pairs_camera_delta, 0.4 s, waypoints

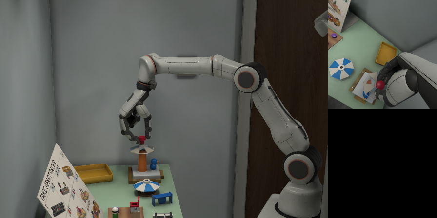R -89 111 2031, 34 90 28, -94 35 1, 22, tips 22 44 176, 34 89 178, 9 88 177, -15 61 79, -31 60 72. Camera 1581, 1 -96 -26

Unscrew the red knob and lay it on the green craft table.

position x=+0 y=+0 z=-1 rotation rx=-0.4 ry=-34.6 rz=-9.1 grip=-15 thumb thumb_x=+1 thumb_y=+18 thumb_z=-5 index index_x=-1 index_y=-9 index_z=-3 middle middle_x=+0 middle_y=-7 middle_z=-3 ring ring_x=+0 ring_y=+1 ring_z=+0 little little_x=+1 little_y=+0 little_z=+0
